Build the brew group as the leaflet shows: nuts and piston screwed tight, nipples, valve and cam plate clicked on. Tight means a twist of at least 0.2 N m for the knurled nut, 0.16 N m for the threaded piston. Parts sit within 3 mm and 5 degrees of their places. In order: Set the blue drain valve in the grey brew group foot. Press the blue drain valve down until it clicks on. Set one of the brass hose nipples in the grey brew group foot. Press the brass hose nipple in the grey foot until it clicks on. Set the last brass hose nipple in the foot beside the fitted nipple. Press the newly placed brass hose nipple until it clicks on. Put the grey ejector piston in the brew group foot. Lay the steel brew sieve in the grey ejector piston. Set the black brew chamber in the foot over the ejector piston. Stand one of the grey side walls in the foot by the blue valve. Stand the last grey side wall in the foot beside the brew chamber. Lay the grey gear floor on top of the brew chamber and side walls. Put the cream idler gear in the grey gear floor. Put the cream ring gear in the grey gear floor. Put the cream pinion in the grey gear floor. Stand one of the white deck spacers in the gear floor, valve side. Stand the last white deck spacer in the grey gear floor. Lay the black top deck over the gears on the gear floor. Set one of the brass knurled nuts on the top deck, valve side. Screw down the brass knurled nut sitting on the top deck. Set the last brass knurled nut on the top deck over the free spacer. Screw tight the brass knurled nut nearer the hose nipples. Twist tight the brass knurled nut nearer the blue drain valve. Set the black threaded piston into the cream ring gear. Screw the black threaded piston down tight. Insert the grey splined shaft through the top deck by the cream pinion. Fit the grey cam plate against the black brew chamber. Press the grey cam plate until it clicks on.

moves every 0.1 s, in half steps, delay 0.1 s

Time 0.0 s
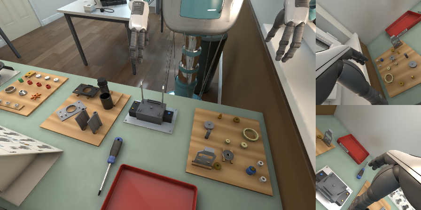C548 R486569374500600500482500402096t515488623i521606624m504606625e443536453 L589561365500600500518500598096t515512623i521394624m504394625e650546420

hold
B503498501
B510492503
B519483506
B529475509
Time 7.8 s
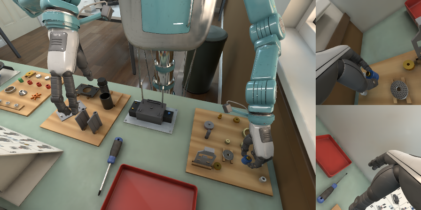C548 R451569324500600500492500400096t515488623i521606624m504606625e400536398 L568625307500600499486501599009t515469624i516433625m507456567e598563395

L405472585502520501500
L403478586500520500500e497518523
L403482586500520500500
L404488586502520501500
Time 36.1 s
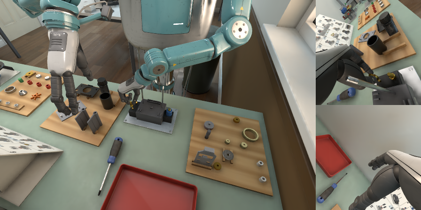C548 R451569324500600500492500400096t515488623i521606624m504606625e400537398 L471622366500600500600500504000t515463624i516442626m506456568e562561385

L503514499
L503516499
L500514500
L500514500
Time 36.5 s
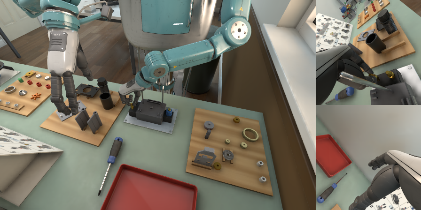C548 R451569324500600500492500400096t515488623i521606624m504606625e400537398 L471625366500600500600500504000t515463624i516442626m506456568e562562386

L500514500
hold
hold
hold
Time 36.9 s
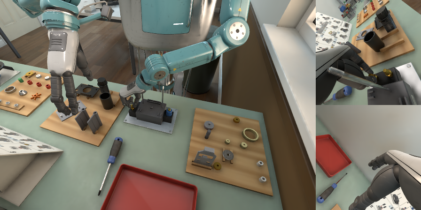C548 R451569324500600500492500400096t515488623i521606624m504606625e400537398 L471627366500600500600500504000t515463624i516442626m506456568e561562387

Lt501497499i500503499
Lt499500500i500501500
Lt500501500i500499500
Lt500501500i500498500
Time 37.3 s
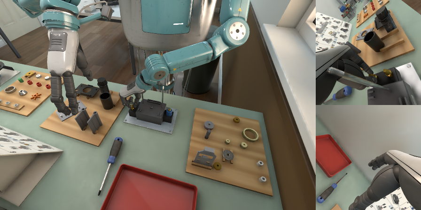C548 R451569324500600500492500400096t515488623i521606624m504606625e400537398 L471627366500600500600500504000t515464624i516442626m506456568e561562387

Lt500502500i500497500
Lt500503500i499497500
Lt500503500
Lt500503500m500500502
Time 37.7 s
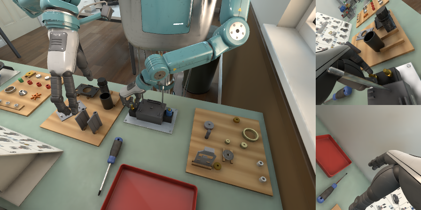C548 R451569324500600500492500400096t515488623i521606624m504606625e400537398 L471627366500600500600500504003t515466624i516439626m506456568e561562387

Lm500501504
hold
Lm500501503
Lm500500502
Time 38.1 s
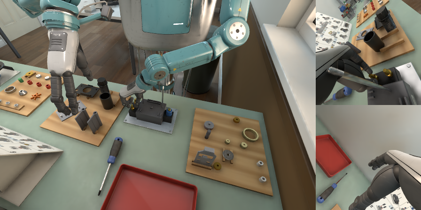C548 R451569324500600500492500400096t515488623i521606624m504606625e400537398 L471627366500600500600500504006t515469624i515438626m506457571e561562387

L500490500m500500502
L500476500m500499502
L498464488t500505500i500496500
L495460470t500507500i500493500
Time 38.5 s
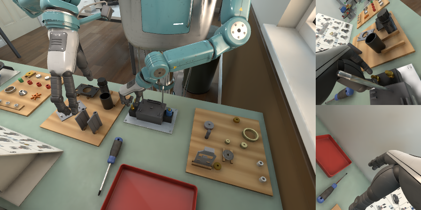C548 R451569324500600500492500400096t515488623i521606624m504606625e400537398 L471624366500600500600500504006t515469624i515438626m506457573e562562386

L489464459
L479476455
L475490481
L476502523502500501500
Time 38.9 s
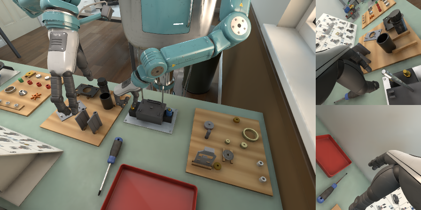C548 R451569324500600500492500400096t515488623i521606624m504606625e400537398 L468617357500600500600500504016t515475624i515431626m506457574e558557383

L482514544e495506507
L490520541e500500500
L495520524e501498498
L498520510e499502502
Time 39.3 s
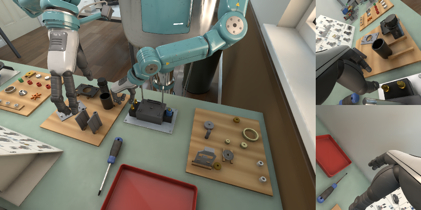C548 R451569324500600500492500400096t515488623i521606624m504606625e400537398 L465620365500600501600500504016t515475624i515431626m506457574e556558383

L501516503e498504504
L504514502
L506514500
L509518499
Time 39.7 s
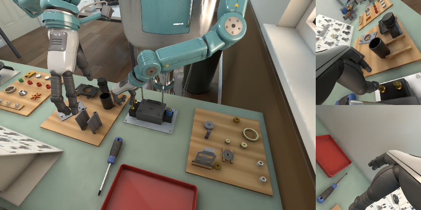C548 R451568324500600500492500400096t515488623i521606624m504606625e400537398 L465623366500600501600500504016t515475624i515431626m506457574e556558384

L509522499
L511524500
L511526500t500503501
Lt500505501
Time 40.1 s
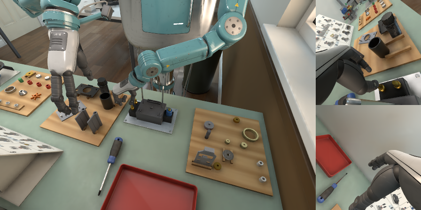C548 R451568324500600500492500400096t515488623i521606624m504606625e400537398 L465623366500600501600500504013t516472623i515431626m506457574e556558384

Lt499506502
Lt499508502
Lt499509502
Lt499510502
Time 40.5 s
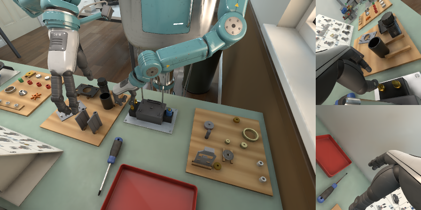C548 R451569324500600500492500400096t515488623i521606624m504606625e400537398 L465623366500600501600500504012t516471623i515431626m506457574e556558384

Lt499511502
L512524498
L513524494t499511503
L516524493t499511503
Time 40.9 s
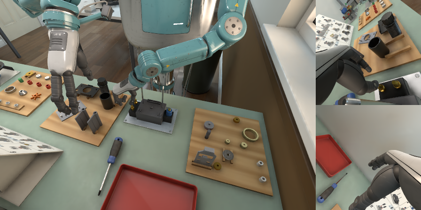C548 R451568324500600500492500400096t515488623i521606624m504606625e400537398 L465623366500600501600500504015t516474623i515431626m506457574e556558384

Lt498510502
hold
hold
L509530499t497509501
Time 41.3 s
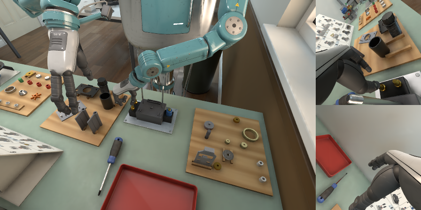C548 R451568324500600500492500400096t515488623i521606624m504606625e400537398 L466623365500600501600500504017t516476625i515431626m506457574e556558384

L506530500
hold
Lt497507501
hold
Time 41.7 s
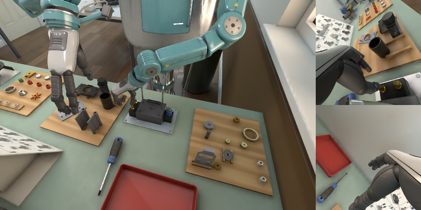C548 R451568324500600500492500400096t515488623i521606624m504606625e400537398 L465623365500600501600500504019t515478625i515431626m506457574e555558384

Lt497506501
Lt497505501
hold
Lt497505500
L510530496t497504500
L507530494
L509530495
L514530497t497502501
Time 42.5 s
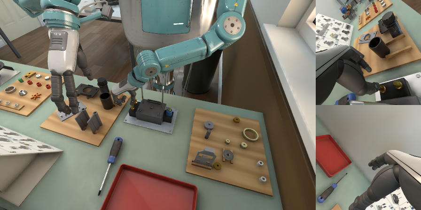C548 R451568324500600500492500400096t515488623i521606624m504606625e400537398 L465623365501600501600499504020t515479624i515431626m506457574e555558384

L515530500t497501501
L514530502t497501501
L511530505t497501501
L507530503
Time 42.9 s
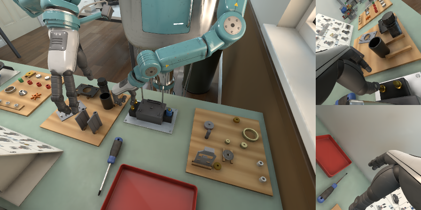C548 R451568324500600500492500400096t515488623i521606624m504606625e400537398 L465623365501600501600499505018t515477625i515431626m506457574e555558384

L506530500
L505530498t498501500
L506530496
L507530494t499499500
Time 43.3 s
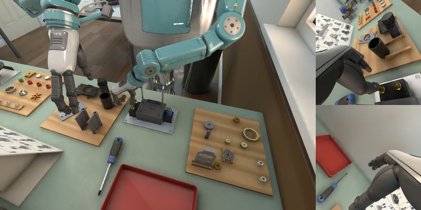C548 R451568324500600500492500400096t515488623i521606624m504606625e400537398 L464623366501600501600499505019t514478625i515431626m506457574e555558384

L510530496
L513528499t499499500
Lt498499500
hold
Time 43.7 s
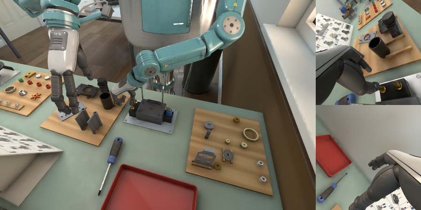C548 R451568324500600500492500400096t515488623i521606624m504606625e400537398 L465623365501600501600499504017t515476624i515431626m506457574e554558384

L509528499t498500501
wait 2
L505520498
L501512498
L500498500
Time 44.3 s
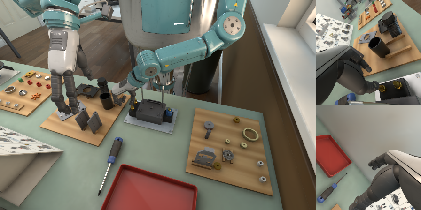C548 R451568324500600500492500400096t515488623i521606624m504606625e400537398 L465623365501600501600499504016t515475624i515431626m506457574e555558384

L502486501
L503472499
L509466493t501501500i500499500
L537466474t502506500i500493500
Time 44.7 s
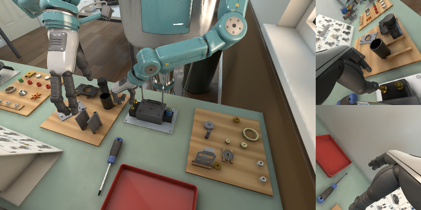C548 R451568324500600500492500400096t515488623i521606624m504606625e400537398 L465620365500600501600500504017t513476625i515431626m506457574e556558383

L569470452t502510500i500490500
L594484443
L608496442e587482488
L615506450e590484496
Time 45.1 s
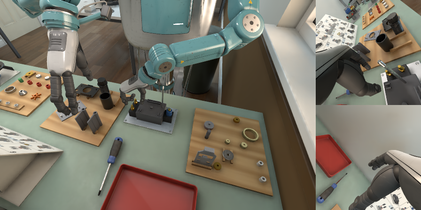C548 R451568324500600500492500400096t515488623i521606624m504606625e400537398 L478614357500600501600500505029t515484625i515422626m506457574e568555379

L619512456
L623518463
L624518471
L623522479
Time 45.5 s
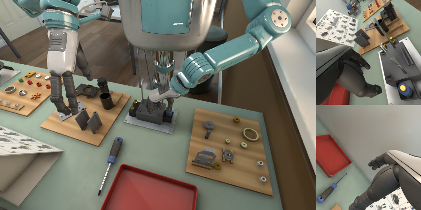C548 R451569324500600500492500400096t515488623i521606624m504606625e400536398 L503616347500600500600500504032t515486625i515421626m506457574e587552380

L624524486
L624526492
L623528500e567488536
L615530508e560488537
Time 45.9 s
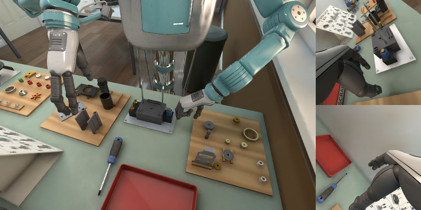C548 R451569324500600500492500400096t515488623i521606624m504606625e400536398 L530621344500600501600500504032t515486625i515421626m506457574e604551387

L601532513e548494535
L570528509
L541522506
L517514505
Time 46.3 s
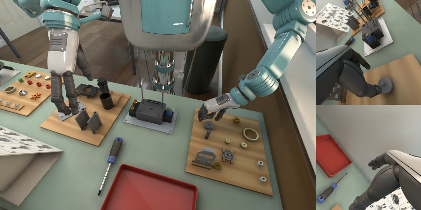C548 R451569324500600500492500400096t515488623i521606624m504606625e400537398 L550627346500600501600500504032t515486625i515421626m506457574e615550394

hold
hold
hold
L497516501498500499500
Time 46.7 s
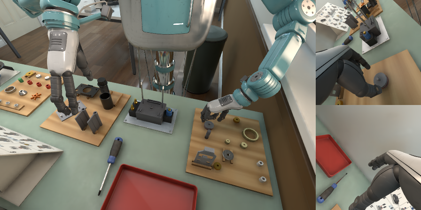C548 R451569324500600500492500400096t515488623i521606624m504606625e400537398 L553629347500600501600500504032t515486625i515421626m506457574e615550395

L497534501
L498544504
L499540502
L500524500
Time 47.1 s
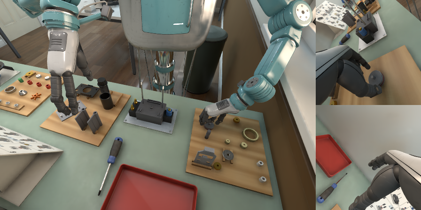C548 R451569324500600500492500400096t515488623i521606624m504606625e400537398 L552636347500600500600500504032t515486625i515421626m506457574e613553396

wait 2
Lt500495499i500503499
Lt500493499i500505499
Li500505500
Lt500496500i500504500
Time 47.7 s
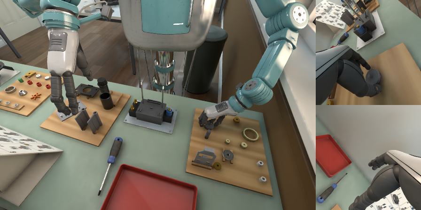C548 R451569324500600500492500400096t515488623i521606624m504606625e400537398 L552638347500600500600500504027t515482624i515424625m506457574e611555396

Lt500497500i500504500
Lt500497500i500505500
Lt500499500i500502500
Lt500496499i500504499m500500498
Lm500500497
Lt500494499i500505499m500500497
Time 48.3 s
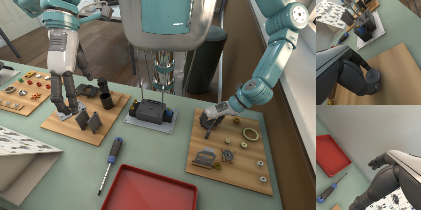C548 R451569324500600500492500400096t515488623i521606624m504606625e400537398 L552638347500600500600500504022t515479624i515428625m506457574e611555396

Lm500500497
Lm500500497
Lm500500497
L498498499
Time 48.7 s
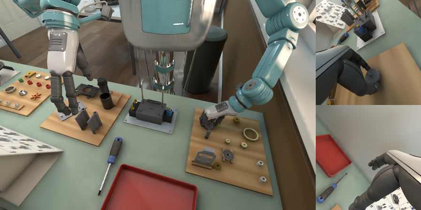C548 R451569324500600500492500400096t515488623i521606624m504606625e400537398 L552638347500600500600500504021t515478624i515428625m506456569e611555396

L498486499m500499498
L497466501
L490436503500496500500
L478410506500488500500
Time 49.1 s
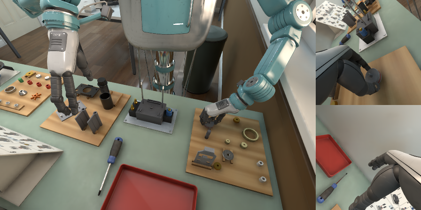C548 R451569324500600500492500400096t515488623i521606624m504606625e400537398 L552633347500600500600500505021t515478624i515428625m506455567e613553396

L456398512500480500500e535454495
L438398520500474500500
L421404524502470501500
L410412526502466501500
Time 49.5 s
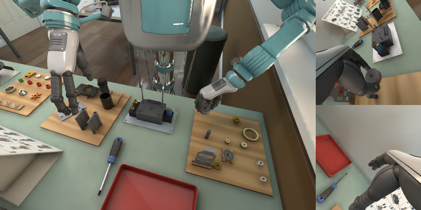C548 R451569324500600500492500400096t515488623i521606624m504606625e400537398 L542611350501600499598499520021t515478624i515428625m506455567e619544395

L400420528502464501500
L394430528501462503500
L388440530499460502500
L388452532500460500500
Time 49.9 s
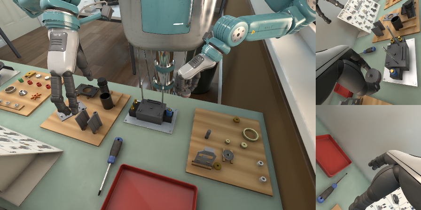C548 R451569324500600500492500400096t515488623i521606624m504606625e400537398 L520595356500600500589500545021t515478624i515428625m506455567e613546390

L388472532500458500500
L393494530499458502500
L415530524499466502500
L444562516500474500500
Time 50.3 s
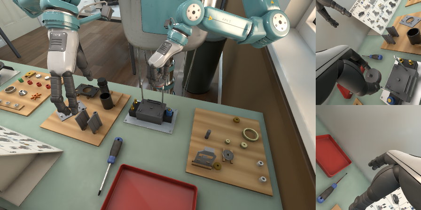C548 R451569324500600500492500400096t515488623i521606624m504606625e400537398 L497591363500600500572500569021t515478624i515428625m506455567e589556384

L473582508500486500500
L490586503
L500588500e505520526
L502582501e502516520
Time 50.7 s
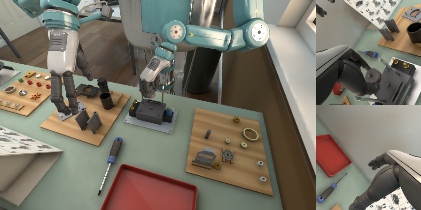C548 R451569324500600500492500400096t515488623i521606624m504606625e400537398 L491608364500600500566500575021t515478624i515428625m506455567e580565390

L502566501
L500544500
L500522500
hold
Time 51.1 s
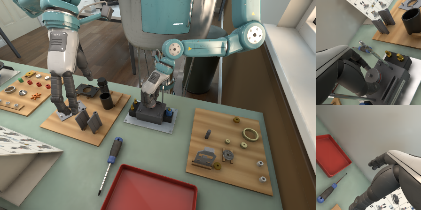C548 R451569324500600500492500400096t515488623i521606624m504606625e400537398 L492621364500600500566500575021t515478624i515428625m506455567e580567393

hold
hold
L503506499
L503514499
L502516501
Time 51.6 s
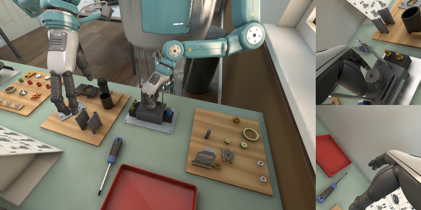C548 R451569324500600500492500400096t515488623i521606624m504606625e400537398 L492622364500600500566500575021t515478624i515428625m506455567e580568394

L500514500
L500514500
L500514500
Lt499495499i501506499
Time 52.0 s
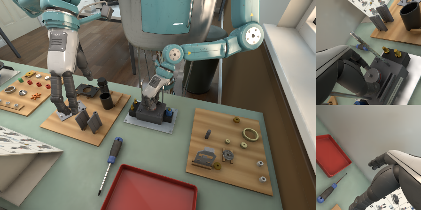C548 R451569324500600500492500400096t515488623i521606624m504606625e400537398 L492625364500600500566500575021t515478624i515428625m506455567e580569395

hold
hold
Lt500498500i500503500
Lt501500500i499500500
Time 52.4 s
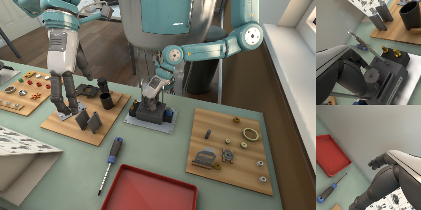C548 R451569324500600500492500400096t515488623i521606624m504606625e400537398 L492626364500600500566500575021t514478624i515428625m506455567e580569395

Lt501501500i500499500
Lt500502500i500498500
Lt500503500i500498500
hold
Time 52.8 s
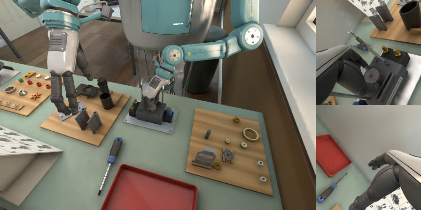C548 R451569324500600500492500400096t515488623i521606624m504606625e400537398 L492626364500600500566500575022t514478624i515426625m506455567e580569395

Lt500504500i500499500
hold
Lt501504501
L502500501t501505501
L502492501
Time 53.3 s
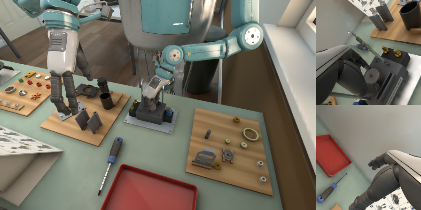C548 R451569324500600500492500400096t515488623i521606624m504606625e400537398 L492625364500600500566500575024t514479624i515424625m506455567e580569395

L502478501t501506501
L499456502t501505500
L498432499t500501500m500501503e505482478
L499414497t500499500m500501505e503476471
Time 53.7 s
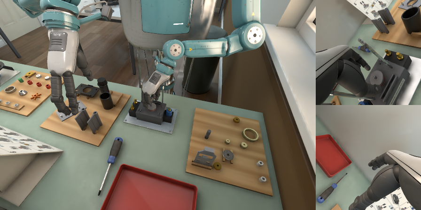C548 R451569324500600500492500400096t515488623i521606624m504606625e400537398 L492619364500600500566500575029t515484624i515424625m506455567e581568394

L502400496m500500505e502472468
L512396492500498500500t500502500i501496500m500500504e505470467
L527398481500494500500m500500503e514466467
L549420464501488498500e532466474
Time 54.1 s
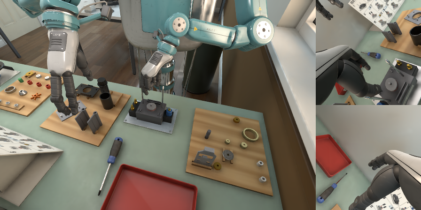C548 R451569324500600500492500400096t515488623i521606624m504606625e400536398 L494598363500600499565501576030t515484624i515422625m506456573e582562388

L573452448501486498500i500499500
L588486437500484500500
L595516431500484500500
L595536431502484501500
